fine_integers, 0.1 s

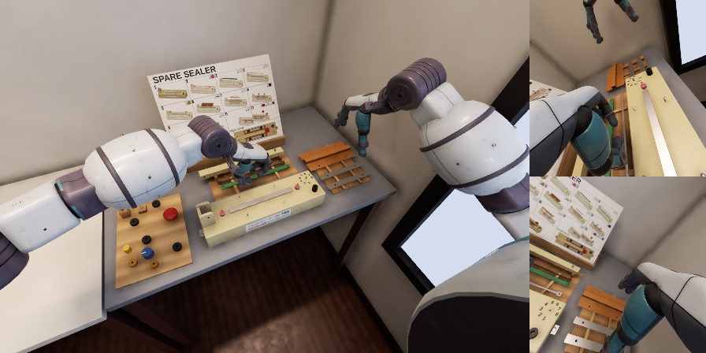R 584 -511 1021, 0 0 -100, 99 -15 1, 119, tips 21 -14 152, 30 130 154, 6 130 155. L 645 -211 897, 0 1 -100, -30 95 1, 11, tips 24 -36 134, 26 -81 136, 9 -54 93. Base. Head -24 48. Camera 153 -32 1497, 61 -27 -75, -41 -91 0
58411,-51067,102133,23837,20391,35,11900,2132,-1357,15192,2993,12959,15360,576,13027,15451,64460,-21117,89695,4759,-31033,-111,1064,2386,-3639,13357,2635,-8062,13596,863,-5423,9263,0,0,0,-4188,8455

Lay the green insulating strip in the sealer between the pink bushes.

58425,-51080,102109,23838,20392,25,11900,2125,-1353,15192,2996,12954,15362,572,13023,15453,66105,-18788,89373,2177,-31292,-127,1117,2392,-3647,13357,2633,-8068,13592,865,-5426,9216,0,4,1,-4186,8455
